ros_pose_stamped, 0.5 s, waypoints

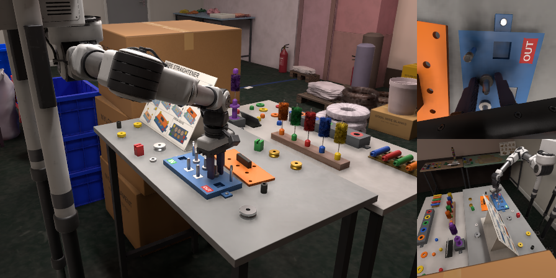R 542 -198 29, 0 1 -100, -97 -26 0, 30. Base. Camera -27 -1035 550, 50 78 -38, 84 -55 0
pose: {position: {x: 0.5421, y: -0.1983, z: 0.0289}, orientation: {x: -0.793, y: 0.609, z: 0.002, w: 0.002}}
gripper: {position: 0.0302}
base: {forward: 0.0000, left: 0.0000, turn_left: 0.000}

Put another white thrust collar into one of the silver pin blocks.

pose: {position: {x: 0.5438, y: -0.1956, z: 0.0584}, orientation: {x: -0.795, y: 0.606, z: 0.003, w: 0.002}}
gripper: {position: 0.0299}
base: {forward: 0.0001, left: 0.0000, turn_left: 0.000}
